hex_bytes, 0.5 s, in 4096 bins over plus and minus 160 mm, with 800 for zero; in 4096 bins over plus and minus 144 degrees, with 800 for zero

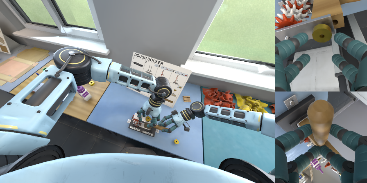R 148 602 157, -79 57 -24, -25 -64 -73, 20, tips 19 -18 130, 19 18 131, -19 4 131, -19 -8 131. L 47 510 164, -21 94 -28, 79 0 -61, 35, tips 19 26 131, 19 -26 131, -19 -25 131, -19 25 131. Base. Camera 703, 0 83 56, 100 0 0

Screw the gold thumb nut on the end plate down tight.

800800800800800800F468008008008008008008008008008008008008618B17DB6CF8004E1AE9800800800800800800800800800800800800800800800
